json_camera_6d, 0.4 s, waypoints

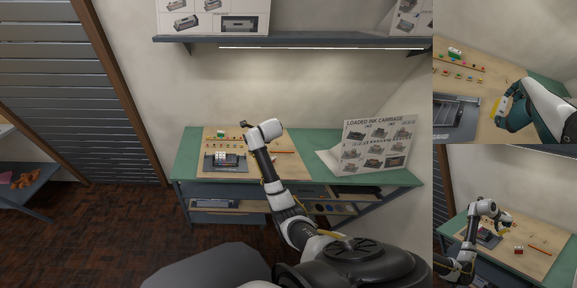R 206 12 734, -9 69 72, 40 -64 66, 27, tips 15 17 124, 15 74 125, 6 45 63, -10 43 56, -22 42 51. Base. Camera 665, 0 -72 -69
{"arm": {"position": [0.206, 0.012, 0.734], "rotation": [-0.910, -0.350, 0.221, 0.404, -0.636, 0.658], "gripper": 0.027, "thumb": [0.015, 0.017, 0.124], "index": [0.015, 0.074, 0.125], "middle": [0.006, 0.045, 0.063], "ring": [-0.010, 0.043, 0.056], "little": [-0.022, 0.042, 0.051]}, "base": [0.000, 0.000, 0.000]}

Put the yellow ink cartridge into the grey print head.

{"arm": {"position": [0.080, 0.017, 0.732], "rotation": [-0.983, -0.167, -0.069, 0.067, -0.688, 0.723], "gripper": 0.012, "thumb": [0.016, 0.038, 0.120], "index": [0.017, 0.053, 0.120], "middle": [0.006, 0.045, 0.063], "ring": [-0.010, 0.044, 0.056], "little": [-0.022, 0.042, 0.051]}, "base": [0.000, 0.000, 0.000]}
